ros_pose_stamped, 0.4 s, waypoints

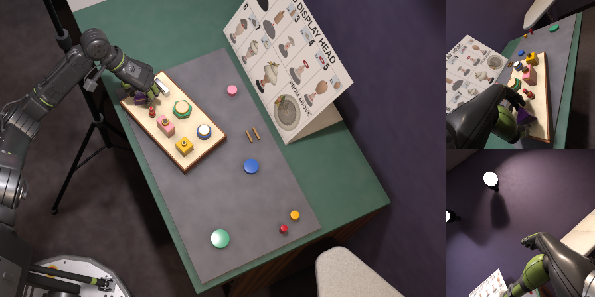R 402 -117 411, 19 98 -3, 95 -17 28, 96, tips 15 -12 123, 21 106 124, 4 106 125, -13 107 122, -28 104 102. L 247 611 80, -1 0 -100, -99 16 1, 33, tips 15 -20 124, 24 -70 125, 6 -66 126, -10 -43 56, -22 -41 51. Base. Camera 511 -65 1486, -1 36 -93, 99 12 3
right_pose: {position: {x: 0.4025, y: -0.1167, z: 0.4111}, orientation: {x: -0.486, y: -0.530, z: -0.593, w: 0.363}}
right_gripper: {position: 0.0960}
right_thumb: {thumb_x: 0.0149, thumb_y: -0.0120, thumb_z: 0.1231}
right_index: {index_x: 0.0211, index_y: 0.1056, index_z: 0.1242}
right_middle: {middle_x: 0.0039, middle_y: 0.1063, middle_z: 0.1253}
right_ring: {ring_x: -0.0125, ring_y: 0.1067, ring_z: 0.1216}
right_little: {little_x: -0.0281, little_y: 0.1043, little_z: 0.1022}
left_pose: {position: {x: 0.2471, y: 0.6105, z: 0.0804}, orientation: {x: 0.648, y: -0.762, z: -0.001, w: 0.004}}
left_gripper: {position: 0.0329}
left_thumb: {thumb_x: 0.0152, thumb_y: -0.0205, thumb_z: 0.1242}
left_index: {index_x: 0.0242, index_y: -0.0704, index_z: 0.1253}
left_middle: {middle_x: 0.0064, middle_y: -0.0664, middle_z: 0.1259}
left_ring: {ring_x: -0.0098, ring_y: -0.0426, ring_z: 0.0565}
left_little: {little_x: -0.0217, little_y: -0.0413, little_z: 0.0514}
base: {forward: 0.0000, left: 0.0000, turn_left: 0.000}

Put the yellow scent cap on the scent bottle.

right_pose: {position: {x: 0.4022, y: -0.1172, z: 0.4111}, orientation: {x: -0.485, y: -0.530, z: -0.593, w: 0.363}}
left_pose: {position: {x: 0.2748, y: 0.5957, z: 0.1312}, orientation: {x: 0.691, y: -0.720, z: 0.061, w: 0.039}}
left_gripper: {position: 0.0499}
left_thumb: {thumb_x: 0.0153, thumb_y: -0.0138, thumb_z: 0.1241}
left_index: {index_x: 0.0232, index_y: -0.0794, index_z: 0.1253}
left_middle: {middle_x: 0.0064, middle_y: -0.0794, middle_z: 0.1255}
left_ring: {ring_x: -0.0097, ring_y: -0.0411, ring_z: 0.0626}
left_little: {little_x: -0.0217, little_y: -0.0402, little_z: 0.0574}
base: {forward: 0.0002, left: 0.0001, turn_left: 0.000}
